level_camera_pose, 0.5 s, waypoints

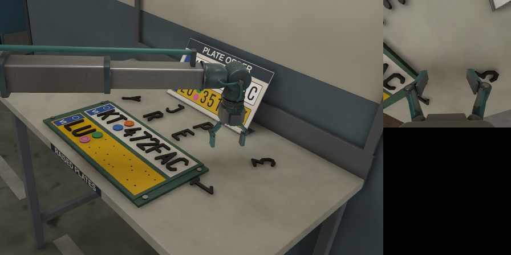R 160 666 1038, 0 100 0, 98 0 18, 83. Camera 710, 4 51 86, 100 -7 0
R540667509500600500598500518083

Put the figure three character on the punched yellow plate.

R570669504500600500599500513083
